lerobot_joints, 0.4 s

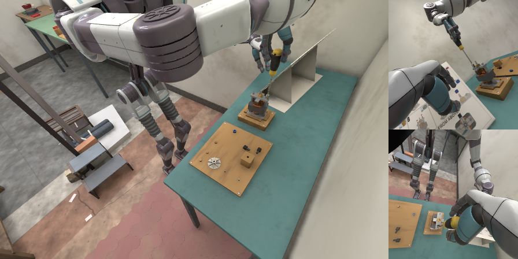R joints 115 7 -88 84 117 -89 -80, 604 188 1150, 24 -9 -97, -89 38 -25, 40, tips 21 28 153, 34 89 155, 9 88 155. L joints -15 40 29 126 95 -37 -48, 499 394 959, 53 -31 -79, -67 41 -61, 41, tips 21 -28 153, 30 -89 155, 6 -89 154. Torso joints 507. Base. Camera 802 -479 1524, -48 45 -76, 78 62 -12
{"right_j1.pos": 114.9, "right_j2.pos": 7.4, "right_j3.pos": -88.0, "right_j4.pos": 83.8, "right_j5.pos": 117.2, "right_j6.pos": -88.7, "right_j7.pos": -80.2, "right_grip.pos": 34, "right_thumb_x.pos": 21.0, "right_thumb_y.pos": 27.7, "right_thumb_z.pos": 153.0, "right_index_x.pos": 34.1, "right_index_y.pos": 88.8, "right_index_z.pos": 154.6, "right_middle_x.pos": 8.7, "right_middle_y.pos": 88.4, "right_middle_z.pos": 154.7, "left_j1.pos": -14.8, "left_j2.pos": 39.9, "left_j3.pos": 29.4, "left_j4.pos": 125.6, "left_j5.pos": 95.1, "left_j6.pos": -37.3, "left_j7.pos": -48.0, "left_grip.pos": 34, "left_thumb_x.pos": 21.5, "left_thumb_y.pos": -27.8, "left_thumb_z.pos": 153.2, "left_index_x.pos": 29.6, "left_index_y.pos": -88.5, "left_index_z.pos": 154.7, "left_middle_x.pos": 6.0, "left_middle_y.pos": -88.8, "left_middle_z.pos": 154.3, "t1.pos": 507.3, "forward.pos": 0.0, "left.pos": 0.0, "turn_left.pos": 0.0}

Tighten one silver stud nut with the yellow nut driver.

{"right_j1.pos": 115.4, "right_j2.pos": 2.0, "right_j3.pos": -88.2, "right_j4.pos": 81.2, "right_j5.pos": 113.4, "right_j6.pos": -107.0, "right_j7.pos": -127.5, "right_grip.pos": 34, "right_thumb_x.pos": 21.2, "right_thumb_y.pos": 27.7, "right_thumb_z.pos": 153.0, "right_index_x.pos": 34.1, "right_index_y.pos": 89.6, "right_index_z.pos": 154.6, "right_middle_x.pos": 8.7, "right_middle_y.pos": 89.1, "right_middle_z.pos": 154.8, "left_j1.pos": -14.7, "left_j2.pos": 39.9, "left_j3.pos": 29.5, "left_j4.pos": 125.7, "left_j5.pos": 95.2, "left_j6.pos": -37.3, "left_j7.pos": -48.0, "left_grip.pos": 34, "left_thumb_x.pos": 21.6, "left_thumb_y.pos": -27.4, "left_thumb_z.pos": 153.3, "left_index_x.pos": 29.6, "left_index_y.pos": -88.4, "left_index_z.pos": 154.3, "left_middle_x.pos": 5.5, "left_middle_y.pos": -88.7, "left_middle_z.pos": 154.4, "t1.pos": 506.4, "forward.pos": 0.0, "left.pos": 0.0, "turn_left.pos": 0.0}
